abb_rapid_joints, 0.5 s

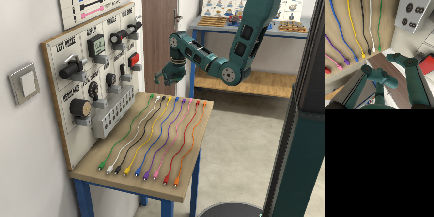R joints 25 6 105 0 -111 10, 459 -193 952, 54 -37 -76, 62 -43 65, 39, tips 0 30 106, 23 14 153, -23 14 153. Torso joints 811. Base. Camera 116 970 1511, 25 -83 -50, -96 -29 0
MoveAbsJ [24.7,6.4,105.0,-0.1,-110.7,10.0], vmax, fine, tool0;
g_MoveTo 39.3;
Set_thumb [0.0,29.5,106.3];
Set_index [23.5,13.6,152.9];
Set_middle [-23.5,13.6,152.9];
Set_torso [810.9];
Set_base [0.0,0.0,0.0];

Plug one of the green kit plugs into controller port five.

MoveAbsJ [28.6,14.6,94.2,-0.2,-108.3,20.7], vmax, fine, tool0;
g_MoveTo 38.3;
Set_thumb [0.0,29.6,105.6];
Set_index [23.8,13.9,152.9];
Set_middle [-23.8,13.9,152.9];
